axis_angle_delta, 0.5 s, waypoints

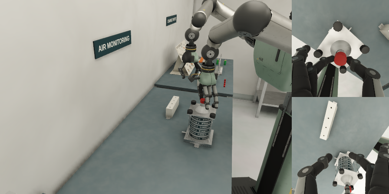R 441 -226 276, 0 1 -100, -100 -5 0, 39, tips 0 -29 145, 23 97 134, 0 28 147, -23 101 131. L 411 -2 233, 1 1 -100, 20 -98 -1, 25, tips 0 23 144, 23 -78 145, 0 -20 146, -23 -78 145. Base. Camera 721 896 681, -2 -90 -43, -100 3 -1

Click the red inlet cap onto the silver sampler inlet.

right position: 0.0 0.0 0.0; gripper: 3.9; thumb: 0.0 0.0 0.0; index: 0.0 0.4 -0.3; middle: 0.0 0.0 0.0; ring: 0.0 0.1 -0.1
left position: 0.0 0.1 -0.6; gripper: 0.9; thumb: 0.0 -3.1 -1.6; index: 0.0 0.0 0.1; middle: 0.0 4.4 -2.7; ring: 0.0 0.0 0.0
base: 0.0 0.0 0.0
